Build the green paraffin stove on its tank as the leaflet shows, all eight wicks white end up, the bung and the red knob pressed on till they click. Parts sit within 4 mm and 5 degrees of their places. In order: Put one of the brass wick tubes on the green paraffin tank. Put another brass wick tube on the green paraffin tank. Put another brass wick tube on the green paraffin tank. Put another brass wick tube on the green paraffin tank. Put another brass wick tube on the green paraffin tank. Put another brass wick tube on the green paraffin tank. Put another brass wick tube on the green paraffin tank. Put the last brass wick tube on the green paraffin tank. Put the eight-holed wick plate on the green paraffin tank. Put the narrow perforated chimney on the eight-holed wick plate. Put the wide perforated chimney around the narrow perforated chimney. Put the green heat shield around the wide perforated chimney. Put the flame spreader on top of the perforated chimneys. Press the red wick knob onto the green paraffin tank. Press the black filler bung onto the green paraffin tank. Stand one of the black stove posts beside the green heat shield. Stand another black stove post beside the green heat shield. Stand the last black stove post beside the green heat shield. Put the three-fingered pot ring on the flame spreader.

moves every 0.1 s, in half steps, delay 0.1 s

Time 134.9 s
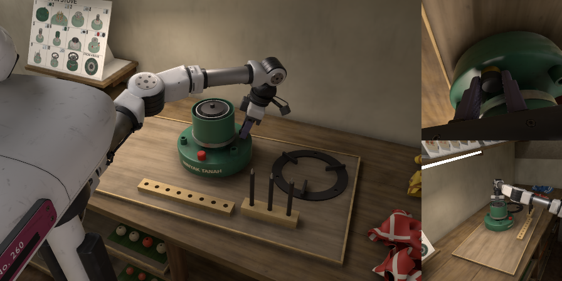C536 R517672491466594505486500401028e453613455

hold
hold
hold
R500500500
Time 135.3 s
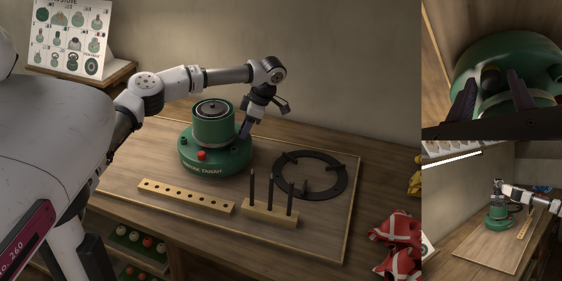C536 R517671491466594505486500401042e453613454

R500492500
R500480500
R500470500
R500464496
R501458474499500498500
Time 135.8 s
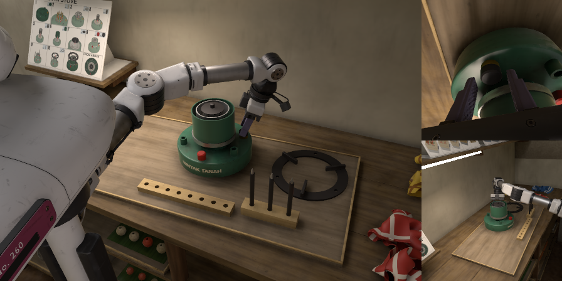C536 R517667491466594505486500401042e453610454

R500454449499500494500
R502458423498500489500
R500462405498500485500
R502466395497498483500
